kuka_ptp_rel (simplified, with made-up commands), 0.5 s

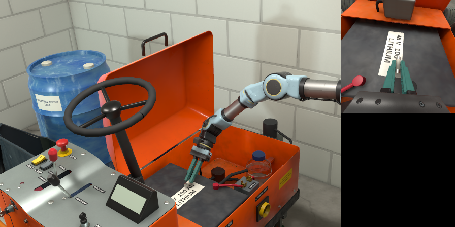R joints 45 89 15 47 -138 -53 -120, 818 -424 33, 51 53 -67, 73 -69 0, 12. Torso joints 506. Camera 879 999 1060, -1 -89 -45, -99 5 -9

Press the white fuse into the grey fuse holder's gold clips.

PTP_REL {A1 8.90, A2 -11.54, A3 1.16, A4 22.93, A5 2.51, A6 5.23, A7 -10.69}
GRIP(0.5)
